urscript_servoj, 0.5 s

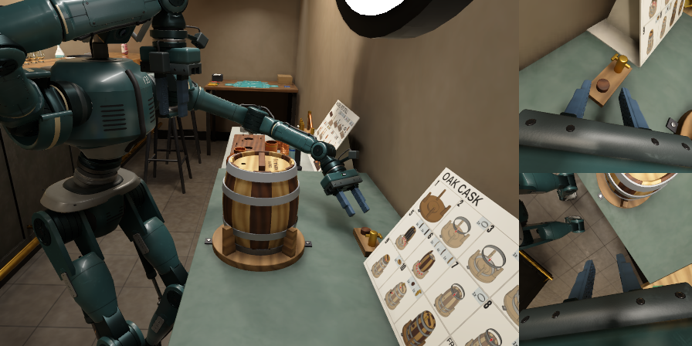R joints 124 34 -88 102 -57 103 -24, 372 -111 379, 0 1 -100, 99 12 0, 34. L joints 59 45 -66 66 91 -30 154, 688 274 74, 70 -42 -58, -51 -86 0, 44. Torso joints 377. Base. Camera 881 -670 531, -45 82 -36, 87 49 4
servoj([2.1699, 0.5890, -1.5325, 1.7841, -0.9923, 1.8019, -0.4157]) # right
rq_move(176) # right
servoj([1.0343, 0.7811, -1.1525, 1.1520, 1.5825, -0.5284, 2.6950]) # left
rq_move(152) # left
set_torso([0.377])
set_base([0.000, 0.000, 0.0000])

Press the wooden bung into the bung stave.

servoj([1.0108, 0.5963, -1.0891, 0.8819, 1.6789, -0.5203, 2.4659]) # left
